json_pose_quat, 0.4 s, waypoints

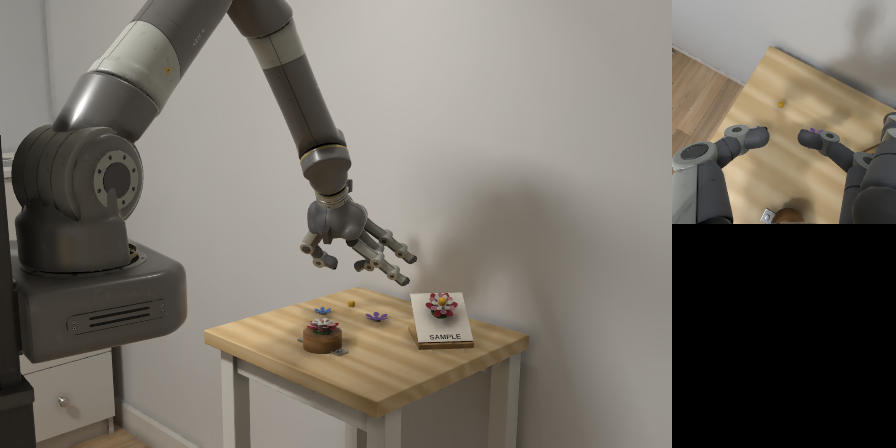R 668 274 100, 41 29 -87, 56 -83 -1, 34, tips 0 -30 158, 30 125 157, 0 27 160, -30 124 157. Base. Camera -236 -923 500, 58 79 -20, 81 -59 0
{"arm": {"position": [0.668, 0.274, 0.100], "rotation": [0.081, -0.924, -0.284, -0.244], "gripper": 0.034, "thumb": [0.000, -0.030, 0.158], "index": [0.030, 0.125, 0.157], "middle": [0.000, 0.027, 0.160], "ring": [-0.030, 0.124, 0.157]}, "base": [0.000, 0.000, 0.000]}

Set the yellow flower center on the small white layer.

{"arm": {"position": [0.707, 0.308, 0.068], "rotation": [0.016, -0.957, -0.287, -0.046], "index": [0.030, 0.124, 0.157], "middle": [0.000, 0.028, 0.160], "ring": [-0.030, 0.125, 0.157]}}
